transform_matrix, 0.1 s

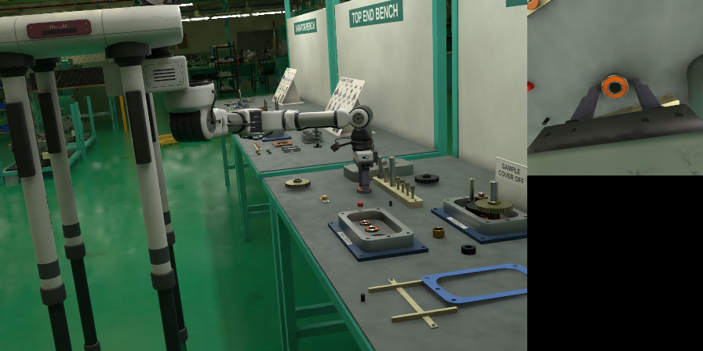R 756 147 839, 1 0 -100, 17 98 0, 63. Base. Camera 219 -1480 1309, 13 96 -23, 98 -15 -9
matrix: -0.985 0.174 0.005 0.756 0.174 0.985 0.003 0.147 -0.005 0.003 -1.000 0.839; gripper: 0.063
base: 0.000 0.000 0.000

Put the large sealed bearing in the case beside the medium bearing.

matrix: -0.985 0.174 0.006 0.756 0.174 0.985 0.002 0.147 -0.005 0.003 -1.000 0.839; gripper: 0.023
